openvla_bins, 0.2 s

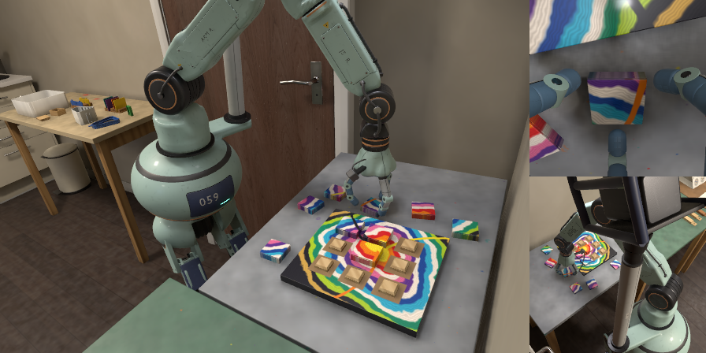R 269 62 865, 12 87 48, -23 -44 87, 68, tips 0 -42 147, 36 20 146, -36 21 147. Base. Camera 525, -11 -87 -48

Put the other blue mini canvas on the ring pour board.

129 134 131 128 128 128 123 128 128 128 128 128 128 128 128 128 128 128 128
